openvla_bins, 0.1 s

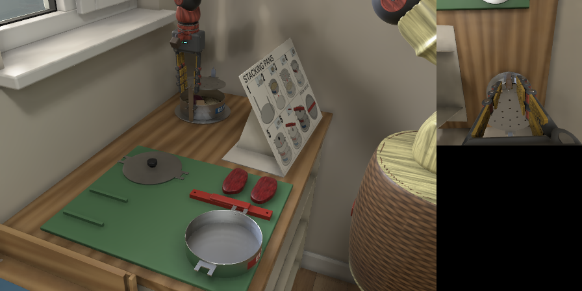R -92 -194 1288, -2 84 54, -93 -21 30, 35. Base. Camera 626, 2 -86 -51

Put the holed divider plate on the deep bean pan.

128 135 132 128 128 128 0 128 128 128
